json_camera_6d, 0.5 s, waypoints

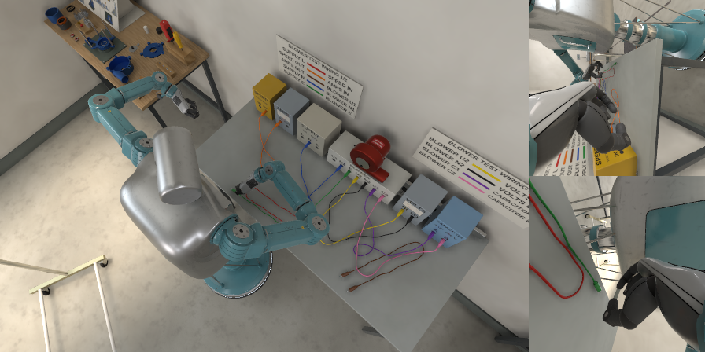R -95 35 1407, -34 -9 93, -73 65 -20, 13, tips 17 27 106, 18 67 108, 6 43 74. L -320 -319 1526, 68 8 73, -36 -83 42, 13, tips 17 -27 107, 17 -67 108, 7 -44 74. Base. Camera 1358, -11 -41 -91
{"right": {"position": [-0.095, 0.035, 1.407], "rotation": [0.593, 0.750, 0.292, -0.728, 0.655, -0.204], "gripper": 0.013, "thumb": [0.017, 0.027, 0.106], "index": [0.018, 0.067, 0.108], "middle": [0.006, 0.043, 0.074]}, "left": {"position": [-0.320, -0.319, 1.526], "rotation": [-0.643, 0.549, 0.535, -0.360, -0.832, 0.421], "gripper": 0.013, "thumb": [0.017, -0.027, 0.107], "index": [0.017, -0.067, 0.108], "middle": [0.007, -0.044, 0.074]}, "base": [0.000, 0.000, 0.000]}

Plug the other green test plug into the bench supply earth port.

{"right": {"position": [-0.143, 0.058, 1.446], "rotation": [0.644, 0.696, 0.318, -0.652, 0.717, -0.248], "gripper": 0.013, "thumb": [0.018, 0.027, 0.106], "index": [0.018, 0.067, 0.108], "middle": [0.006, 0.044, 0.074]}, "left": {"position": [-0.320, -0.319, 1.526], "rotation": [-0.642, 0.549, 0.535, -0.360, -0.832, 0.422], "gripper": 0.013, "thumb": [0.017, -0.027, 0.107], "index": [0.017, -0.067, 0.108], "middle": [0.007, -0.044, 0.074]}, "base": [0.000, 0.000, 0.000]}
